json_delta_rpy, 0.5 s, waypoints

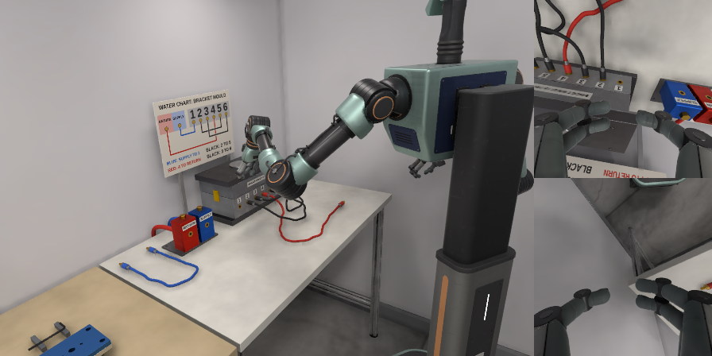R 384 -258 143, 37 -3 -93, 0 100 -3, 30, tips 0 -24 129, 12 23 130, -12 23 131. L 545 475 224, 38 17 -91, -59 80 -10, 30, tips 0 24 129, 12 -23 131, -12 -23 131. Base. Camera -749 845 689, 89 -32 -34, -36 -93 -6

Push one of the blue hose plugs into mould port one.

{"right": {"position": {"x": 0.0, "y": 0.8, "z": 0.3}, "rotation": {"roll": -0.1, "pitch": 0.0, "yaw": 0.0}, "thumb": {"thumb_x": 0.0, "thumb_y": 0.1, "thumb_z": 0.0}, "index": {"index_x": 0.0, "index_y": 0.1, "index_z": -0.3}, "middle": {"middle_x": 0.0, "middle_y": 0.4, "middle_z": 0.4}}, "left": {"position": {"x": -12.1, "y": 191.0, "z": 58.1}, "rotation": {"roll": -0.1, "pitch": 1.7, "yaw": 9.3}, "thumb": {"thumb_x": 0.0, "thumb_y": -0.1, "thumb_z": 0.0}, "index": {"index_x": 0.0, "index_y": -0.3, "index_z": -0.1}, "middle": {"middle_x": 0.0, "middle_y": -0.1, "middle_z": -0.1}}, "base": {"forward": -0.2, "left": -0.1, "turn_left": 0.0}}
